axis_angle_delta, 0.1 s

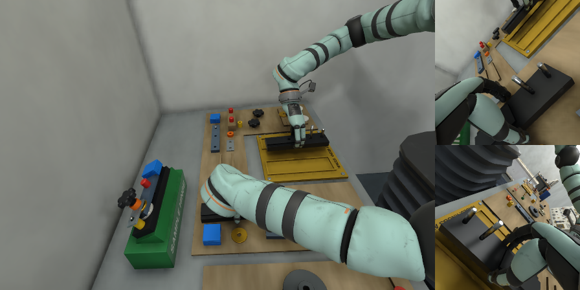R 349 -278 56, 0 1 -100, -1 100 1, 44, tips 13 9 105, 21 65 105, 6 65 105. L 544 -69 18, 0 0 -100, -4 100 0, 62, tips 13 -2 105, 20 -77 105, 5 -77 105. Base. Camera 528 300 501, 8 -79 -60, -99 -2 -11

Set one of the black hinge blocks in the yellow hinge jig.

right position: 0.3 -4.5 -0.8; rotation: -0.95 0.30 0.09 0.4; gripper: 2.9; thumb: 0.3 3.6 -1.0; index: -0.2 -1.8 -0.4; middle: -0.1 -1.9 -0.6
left position: 0.0 0.0 0.0; gripper: 6.2; thumb: 0.0 0.0 0.0; index: 0.0 0.0 0.0; middle: 0.0 0.0 0.0
base: 0.0 0.0 0.0
